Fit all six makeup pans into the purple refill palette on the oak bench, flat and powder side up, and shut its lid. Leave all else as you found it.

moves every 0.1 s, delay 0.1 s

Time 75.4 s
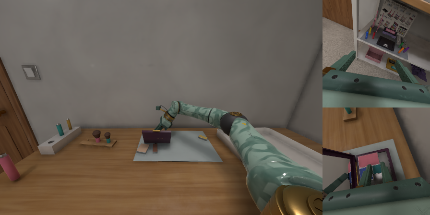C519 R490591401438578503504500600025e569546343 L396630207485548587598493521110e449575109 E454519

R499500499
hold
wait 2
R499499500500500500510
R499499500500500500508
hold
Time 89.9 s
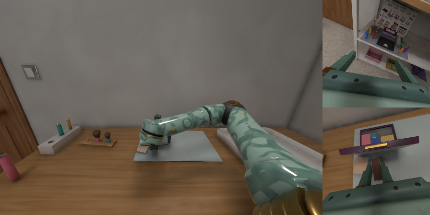C519 R492583365496574567600500506025e564534343 L396629207485548587598493521110e449575109 E454519

R498455481500482500500
R497456491500481500500
R497462503499480500500
R497472516499480500500
R497481524500480501500
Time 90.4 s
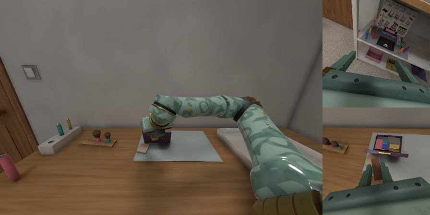C519 R490561359475574562593500537025e574531339 L396629207485548587598493521110e449575109 E454519

R496488531501481501500
R496492537500480501500
R496495543500480501500e508506496
R497498548500480501500e502502498
R497501548501480501500
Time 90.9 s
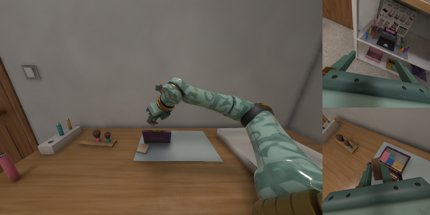C519 R488555376455575549573500568025e581535337 L396629207485548587598493521110e449575109 E454519

R497504546501481500500
R497507541501481500500
R497511536500481500500
R498520534500481501500
R498530531500480501500
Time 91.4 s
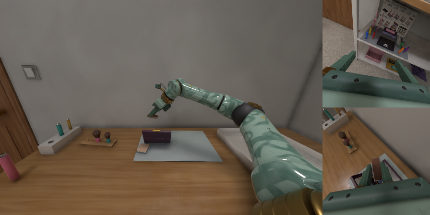C519 R487558399440574529544500590025e575536340 L396629207485548587598493521110e449575109 E454519

R499542521501480500500
R499549509501481500500
R500546501500483500500
R501538499500486500500
R501528499500492500500
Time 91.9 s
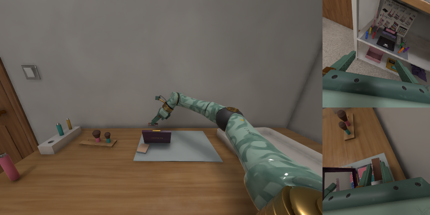C519 R486578408433574507511500599025e563542344 L396629207485548586598493521110e449575109 E454519

R500519499500497500500
R500510499
hold
hold
R501499500
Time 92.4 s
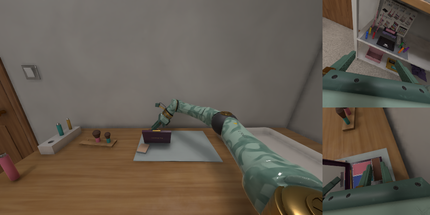C519 R486588408432574503504500600025e561546345 L396629207485548587598493521110e449575109 E454519

hold
R500500499
hold
R500502499
R501503499
R501504499
R500503499
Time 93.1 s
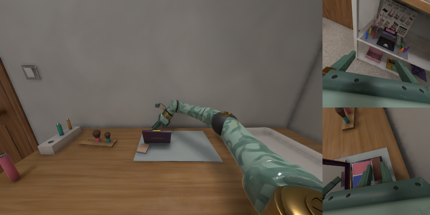C519 R486589408433574503504500600025e561547345 L396629207485548587598493521110e449575109 E454519

R500501498
R500500497
R500501498
R500502499
R498502499
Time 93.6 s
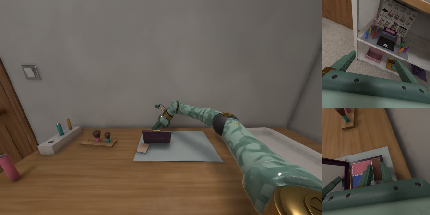C519 R486590407432574503504499600025e562547345 L396629207485548587598493521110e449575109 E454519

hold
hold
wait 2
R500500500500500500510
R500500500500500500508
hold
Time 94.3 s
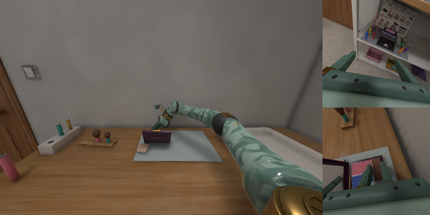C519 R485590407433574503503499600033e561547345 L396629207485548587598493521110e449575109 E454519

R500499500
hold
hold
R501492500
R501484499500501500505
R500475498500504500500
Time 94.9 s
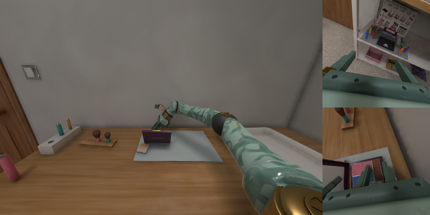C519 R485589407433574503504499600034e561547345 L396629207485548587598493521110e449575109 E454519

R499469497500508500509
R498464496500513500500
R499462494500518500508
R498462490500520500500
R497465484500520500505e516484494
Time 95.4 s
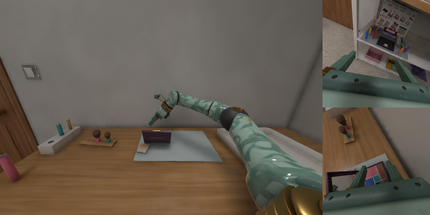C519 R485572405435574518526500597055e568541343 L396629207485548587598493521110e449575109 E454519

R495472477500520500500
R495479473500521500500
R495487472499521500500
R495491471499520500500
R495494469500520500500
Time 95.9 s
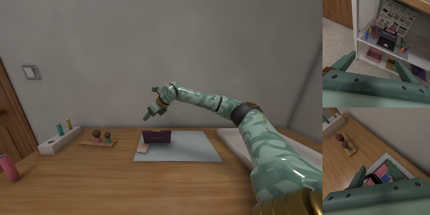C519 R482560392446574540559500581060e575536340 L396629207485548587598493521110e449575109 E454519

R495496467500520500503
R494498464500520500500
R494500463500520500500
R494501465499521500500
R495503468499521500500
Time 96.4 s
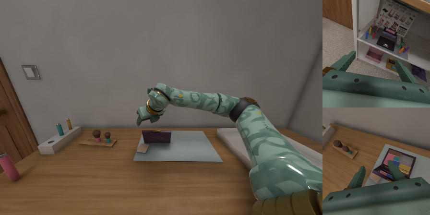C519 R479559374463573557584500554063e572531340 L396629207485548587598493521110e449575109 E454519

R496506473499520499500e469481502
R496509477500520499500e467481501
R496514480500520499500e466485501
R496519483500520499500e463491501
R498526493499521500500e465497501
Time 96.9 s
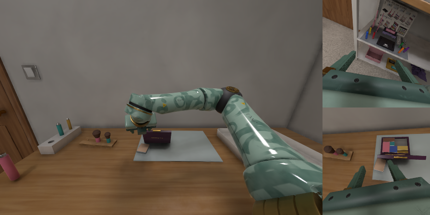C519 R477564361487574566598500520063e556522341 L396629207485548587598493521110e449575109 E454519

R499532503499520500500e468500500
R501535510500520500500e471503501
R501535513500519500500
R501531516500514500500
R502528518500509499500
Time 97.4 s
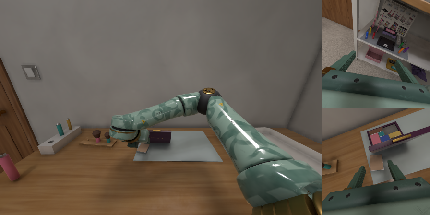C519 R476581365511574566599500483063e540524342 L396629207485548587598493521110e449575109 E454519

R502520516
R501513513500501500500
R501506507
hold
hold
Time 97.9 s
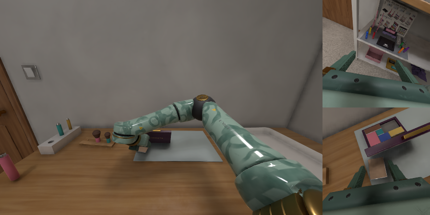C519 R477589371515574565597499478063e537530343 L396629207485548587598493521110e449575109 E454519

hold
R500503502500501501500
R500506504
R501508504
R501507502
R500505500
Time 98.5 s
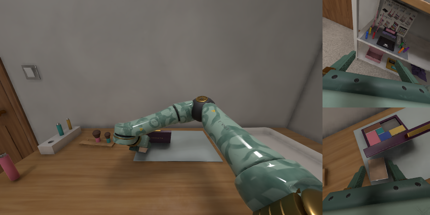C519 R477592373515574565597500477063e537532344 L396629207485548587598493521110e449575109 E454519

hold
hold
R501499500500500500485
hold
hold
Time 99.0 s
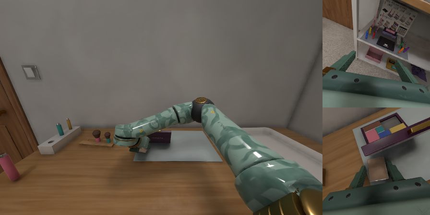C519 R476593373515574565597500477051e537532344 L396629207485548587598493521110e449575109 E454519

hold
R500499499500500500496
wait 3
R500494496
R500488491
R500480486
R501475483
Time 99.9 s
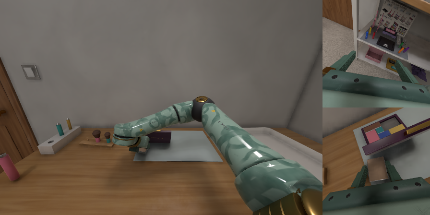C519 R476590371515574565597500477051e537531344 L396629207485548587598493521110e449575109 E454519

R501471483500495500500
R501469485500489500500
R502464486500485500500
R502460486500482500500
R503460489500481500500
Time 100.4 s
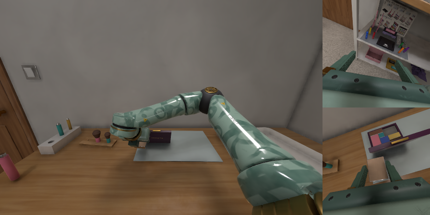C519 R477575363506574567600501491051e543522342 L396629207485548587598493521110e449575109 E454519

R505463494500481500500
R508468503500481499500
R510473511500481500500
R512481517500481500500
R512487521500481500500
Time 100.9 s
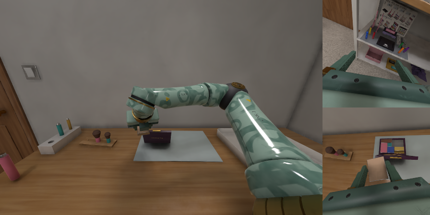C519 R480557362483574565597500526051e560519340 L396629207485548587598493521110e449575109 E454519

R513491525500481500500
R515493529500481501500
R517496533500480501500
R518499536500480500500
R517501535500481500500
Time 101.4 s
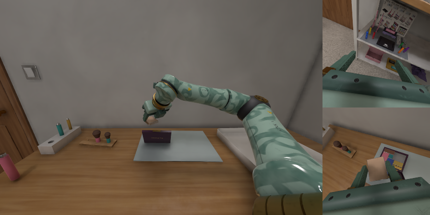C519 R487552376461575554581500558051e578530337 L396629207485548587598493521110e449575109 E454519

R516503533500481501500
R515506530501481501500
R514509528501481500500
R513514526501480500500
R513521525500480500500
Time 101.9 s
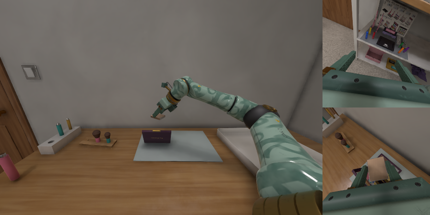C519 R496555393444574537556500583051e584537336 L396629207485548587598493521110e449575109 E454519

R512529521500481500500e497503504
R509534514500481500500e494503503
R507539508501480500500
R505541505501481500500
R504538504500483500500
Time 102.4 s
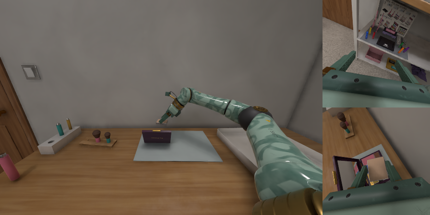C519 R501571402435574515523500597051e581539338 L396629207485548587598493521110e449575109 E454519

R503531502500486500500
R502524501501492500500
R501517500
R501509500
hold
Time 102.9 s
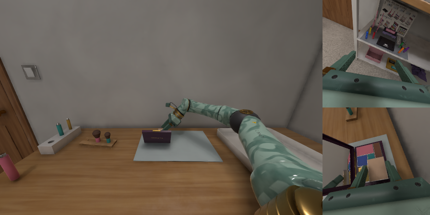C519 R502587404433574503503499600051e576543340 L396629207485548587598493521110e449575109 E454519

hold
hold
R500501500
R500503500
R500504499
R500503499
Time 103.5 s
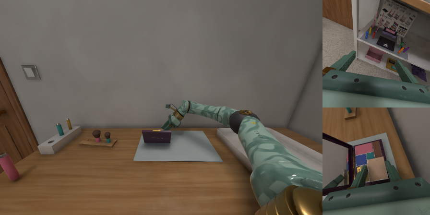C519 R502588404433574503503499600051e576544340 L396629207485548587598493521110e449575109 E454519

R499502498
R498501497
R498501498
R499501499
hold
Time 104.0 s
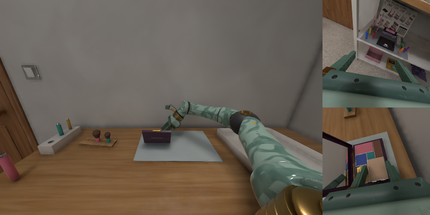C519 R501590403433574503503499600051e576544340 L396629207485548587598493521110e449575109 E454519

R500501499
hold
hold
hold
R499500500499500500510
R499500500499500500508
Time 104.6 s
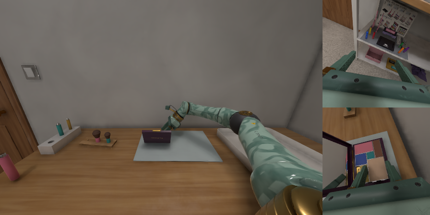C519 R501590403433574503503499600051e576544340 L396629207485548587598493521110e449575109 E454519

hold
hold
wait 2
R500493499
R500484498501500500497
R497472494500500498500
